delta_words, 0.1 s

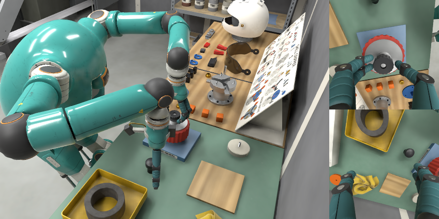R 3 609 522, 0 100 1, -1 -1 100, 126, tips 0 -75 146, 12 74 147, -12 74 147. L 64 666 794, 1 100 2, -77 0 64, 47, tips 0 33 145, 12 -31 147, -12 -32 146. Base. Camera 800, 3 63 78, 100 -4 0

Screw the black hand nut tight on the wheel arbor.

R right 0 tipaway 0t500501500i500500500m500499500 L up 1 tipnear 1 ccw 27 open 1t500500500i500500500m500500500 B500500500
